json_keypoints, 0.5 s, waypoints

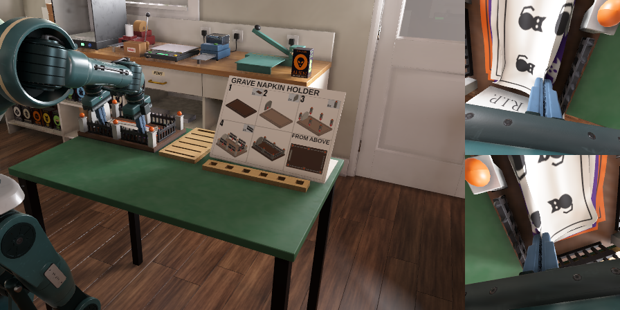R 618 -27 59, 19 -1 -98, 98 0 19, 2. L 618 163 61, 20 0 -98, -98 -1 -20, 2. Base. Camera -549 -937 634, 82 38 -42, 43 -90 2
{"right": {"points": [595.6, -25.8, 177.0, 607.1, -26.8, 57.1, 628.6, -26.8, 61.1]}, "left": {"points": [594.4, 161.9, 178.2, 607.2, 162.4, 58.4, 628.5, 162.6, 62.6]}, "base": [0.0, 0.0, 0.000]}

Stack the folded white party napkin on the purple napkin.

{"right": {"points": [593.4, -26.2, 176.3, 606.6, -27.4, 56.6, 626.3, -27.5, 60.4]}, "left": {"points": [592.1, 162.6, 178.0, 606.0, 162.8, 58.4, 626.8, 162.8, 62.6]}, "base": [0.0, -0.1, 0.000]}
